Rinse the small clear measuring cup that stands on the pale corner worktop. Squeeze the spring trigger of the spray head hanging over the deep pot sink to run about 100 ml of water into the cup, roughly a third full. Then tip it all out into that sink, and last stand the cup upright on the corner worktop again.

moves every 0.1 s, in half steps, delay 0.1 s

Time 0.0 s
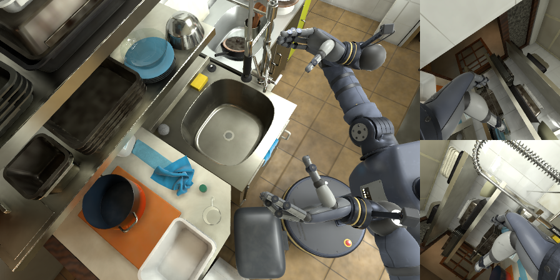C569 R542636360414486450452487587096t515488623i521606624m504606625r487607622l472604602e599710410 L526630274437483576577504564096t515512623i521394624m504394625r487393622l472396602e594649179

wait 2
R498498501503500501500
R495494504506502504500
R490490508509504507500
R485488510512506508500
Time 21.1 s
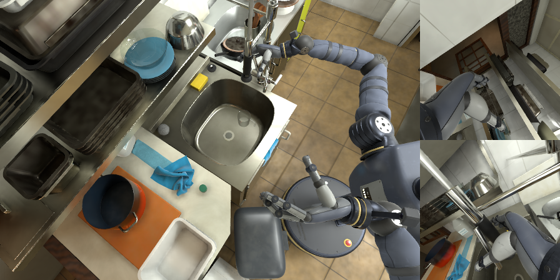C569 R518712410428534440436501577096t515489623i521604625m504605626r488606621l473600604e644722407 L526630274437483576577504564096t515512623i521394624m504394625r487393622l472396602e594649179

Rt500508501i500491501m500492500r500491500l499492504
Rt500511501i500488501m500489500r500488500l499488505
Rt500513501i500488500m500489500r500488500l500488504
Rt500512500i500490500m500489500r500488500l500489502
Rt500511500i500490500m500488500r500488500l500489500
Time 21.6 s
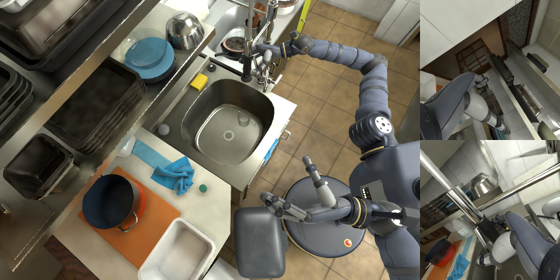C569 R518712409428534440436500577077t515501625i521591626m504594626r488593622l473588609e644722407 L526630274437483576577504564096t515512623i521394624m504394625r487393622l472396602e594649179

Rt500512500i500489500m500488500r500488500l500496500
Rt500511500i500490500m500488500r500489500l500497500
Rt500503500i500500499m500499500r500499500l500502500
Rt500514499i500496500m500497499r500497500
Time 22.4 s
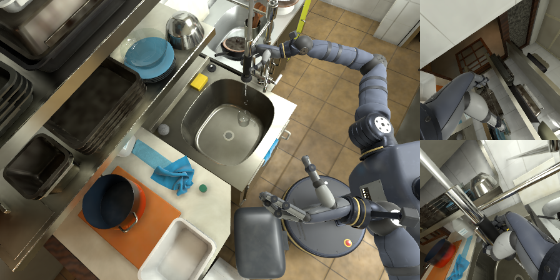C569 R517712409428534440436500577029t517533621i521575625m504579625r488581621l473582609e644722407 L525630274437483576577504564096t515512623i521394624m504394625r487393622l472396602e594649179

R510496503t498481504i500502501m500496501r500494500l500496500
Rt498478504r500493500
Rt498477503m500496500r500493500 L506498500
Rt499488501r500492500
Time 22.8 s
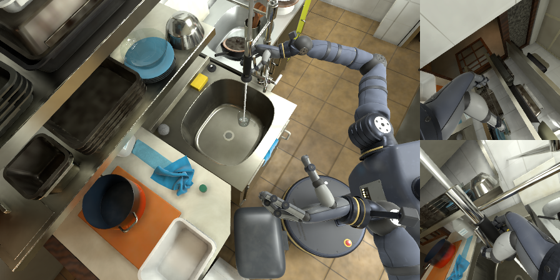C569 R517712410428534440436500577051t515512625i521577626m504579626r487581622l473577609e643722407 L526630275437483576577504564096t515512623i521394624m504394625r487393622l472396602e594649179

Rt499496500m500494499r501490499
R506498500500500500500t499501500m500493498r501490499
Rt499505500i500498499r501489499
Rt499507500m501493498r501489498
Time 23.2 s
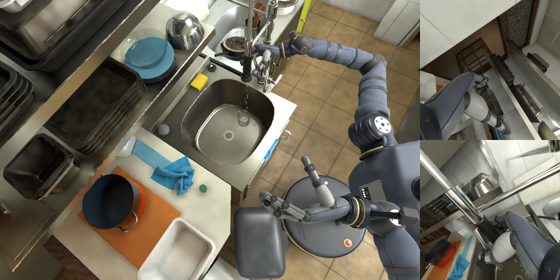C569 R517712410428534440436500576054t515508625i521576626m504578626r487579622l473577609e643722407 L525630275437483576577504564096t515512623i521394624m504394625r487393622l472396602e594649179

Rt499509500m501493498r501489498
Rt499509500i500498500m500492498r501488498 L506498498
Rt499510499r500488498
Rt499509499i499498500m500492497r500488497
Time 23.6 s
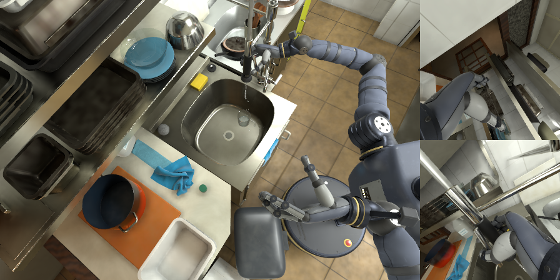C569 R517712410428534440436500577048t515513625i521576625m504577626r488579622l473577609e643722407 L525630274437483576577504564096t515512623i521394624m504394625r487393622l472396602e594649179

Rt499509499r500487497
Rt500508499m500492497r501487497
Rr501487497
Rt500507499i500499500r501487497
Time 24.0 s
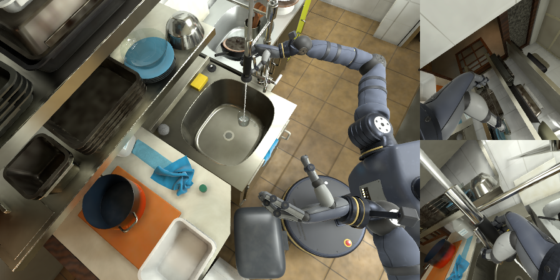C569 R517712410428534440436499577043t515517624i520575625m504576625r487578622l473577609e643722407 L525630275437483576577504564096t515512623i521394624m504394625r487393622l472396602e594649179

Rt500507500
Rm500492497r501486497
hold
Ri501500500
